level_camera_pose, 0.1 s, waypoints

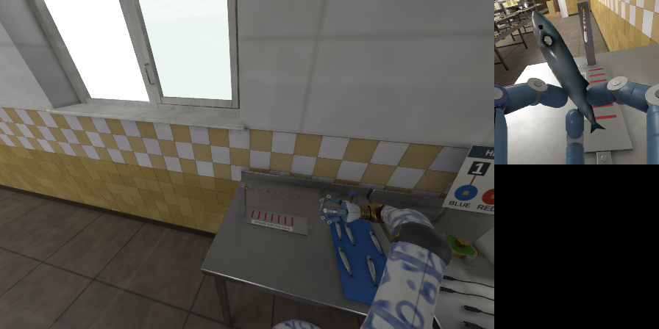R 312 546 491, -98 9 19, 20 66 73, 19, tips 0 -18 131, 17 9 131, -14 6 130. Base. Camera 1578, 0 54 84, 100 0 0
R578637373402509519520566573019t500500500i500500500m500500500 B500500500

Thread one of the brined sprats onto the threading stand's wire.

R575637376402497520510580559004t500502498i493497496m504500498
